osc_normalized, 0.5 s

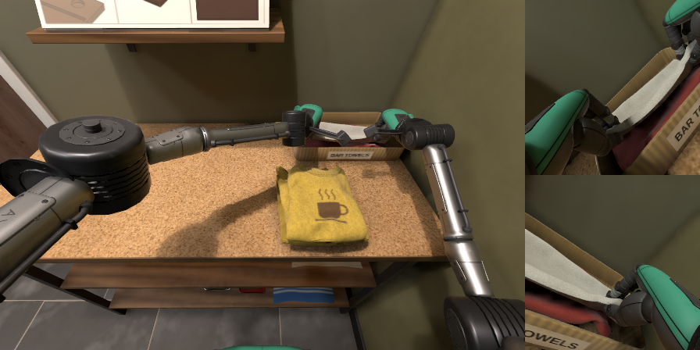R 687 -347 856, 43 -7 -90, 89 -13 43, 0, tips 14 41 125, 22 52 126, 5 54 126, -12 47 122, -28 49 109. L 694 -150 862, 41 -17 -89, -82 35 -45, 0, tips 16 -35 125, 22 -50 126, 3 -50 126, -12 -47 122, -27 -88 109. Base. Head 0 38. Camera 158 0 1256, 68 0 -74, 0 -100 0

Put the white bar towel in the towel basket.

[-0.011, -0.001, -0.051, 0.016, 0.049, -0.001, 1.00, 0.000, 0.000, 0.000, 0.000, 0.000, 0.000, 0.000, 0.000, 0.000, 0.000, 0.000, 0.000, 0.000, 0.000, 0.000, -0.014, 0.000, -0.053, 0.026, 0.051, -0.001, 1.00, 0.000, 0.000, 0.000, 0.000, 0.000, 0.000, 0.000, 0.000, 0.000, 0.000, 0.000, 0.000, 0.000, 0.000, 0.000, 0.000, 0.000, 0.000, 0.000, 0.000]
